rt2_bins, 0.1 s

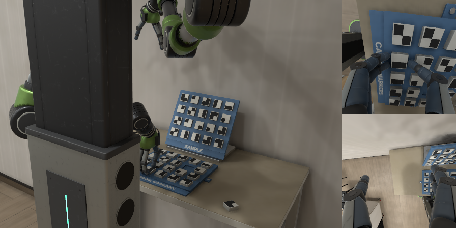R 619 330 455, 21 17 -96, -1 -98 -17, 126, tips 0 -75 145, 12 74 146, -12 74 146. L 319 118 28, 0 0 -100, 100 0 0, 39, tips 0 28 145, 12 -28 147, -12 -28 147. Base. Camera -629 -540 632, 81 49 -32, 52 -85 3

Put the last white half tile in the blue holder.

0 128 128 128 128 128 128 0 128 128 128 128 128 128 128 128 128 128 128 134 128 128 128 171 128 128 129 128 128 128 128 128 128 128 128 128
